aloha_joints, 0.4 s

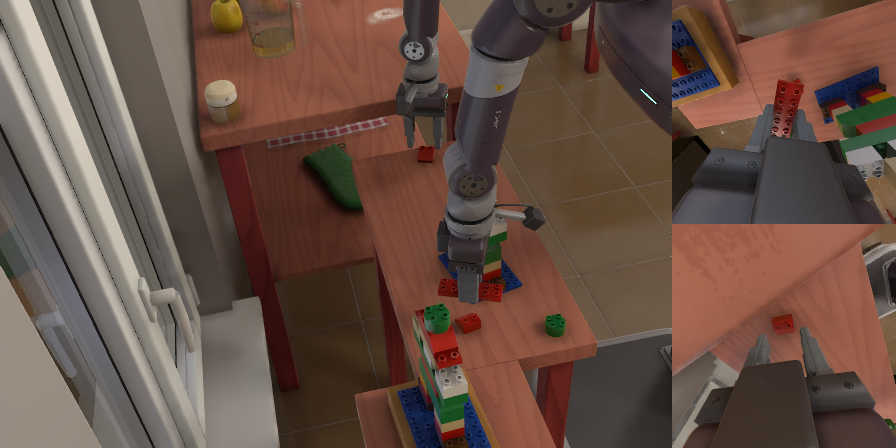R joints 25 61 30 83 2 6 86, 391 -339 810, 0 0 -100, -92 39 0, 45. L joints -8 47 33 88 0 12 -16, 431 139 876, 1 0 -100, -40 -92 0, 30. Torso joints 833. Base. Camera 656 958 1759, -3 -75 -65, -98 15 -12
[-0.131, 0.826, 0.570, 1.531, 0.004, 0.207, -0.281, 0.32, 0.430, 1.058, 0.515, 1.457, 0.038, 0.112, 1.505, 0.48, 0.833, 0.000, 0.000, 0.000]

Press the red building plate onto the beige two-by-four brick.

[-0.214, 0.651, 0.552, 1.651, -0.011, 0.288, -0.492, 0.01, 0.430, 1.057, 0.516, 1.457, 0.040, 0.112, 1.503, 0.48, 0.833, 0.000, 0.000, 0.000]
